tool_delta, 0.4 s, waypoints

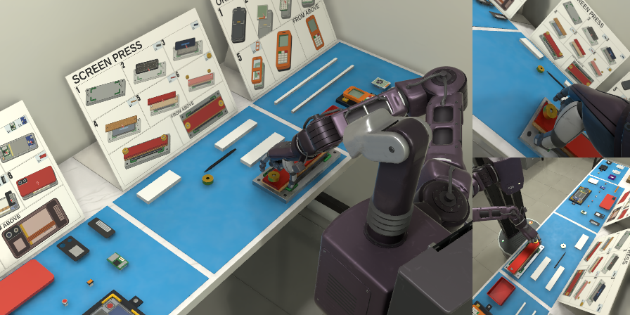R 101 1053 1124, -1 100 0, -77 -1 64, 45, tips 13 5 104, 12 88 103, 5 37 62, -8 34 55, -18 33 50. Base. Camera 1105, 0 66 75, 100 0 0

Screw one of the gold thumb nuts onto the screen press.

R500500488501500500492t500501500i500486502m500500499r500500500l500500499
